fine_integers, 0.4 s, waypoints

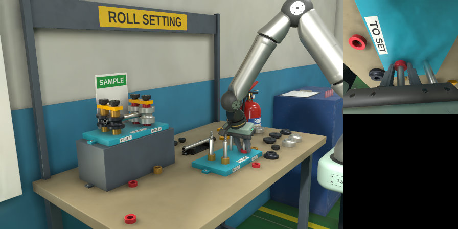R 99 -380 889, -43 1 -90, 0 -100 -1, 29. Base. Camera 1135 193 1272, -72 -66 -20, -67 74 -3
9899,-37983,88872,-30565,-98,6878,2882,0,0,0

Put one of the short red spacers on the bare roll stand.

9899,-37983,88672,-30591,-114,6861,3882,-49,1,0
